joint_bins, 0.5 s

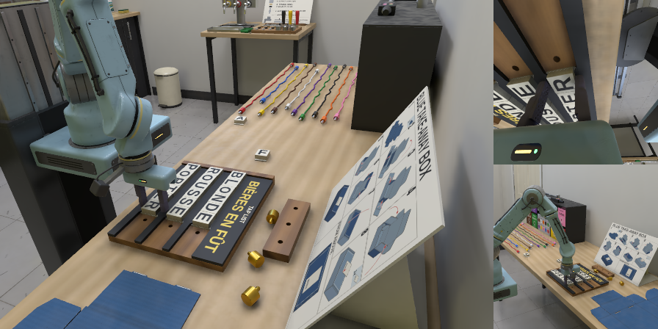R joints 39 36 6 120 -16 28 -123, 417 -247 37, 0 0 -100, -100 0 0, 42. Torso joints 511. Base. Camera 868 -736 473, -34 80 -49, 93 38 -4

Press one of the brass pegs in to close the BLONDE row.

129 122 130 129 127 134 126 148 128 128 128 128
